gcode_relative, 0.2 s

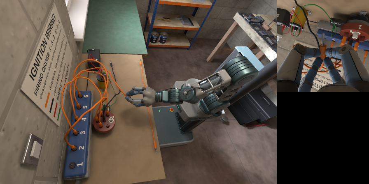R 536 74 1033, 85 -31 -41, 48 79 39, 14, tips 0 -19 156, 20 0 157, 0 14 157, -14 0 157. Base. Camera 638 479 1715, -20 -53 -83, -98 15 14

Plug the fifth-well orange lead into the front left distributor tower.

G91 G1 X23.2 Y47.0 Z-0.3 A3.0 B-9.6 C-1.1 S0.1
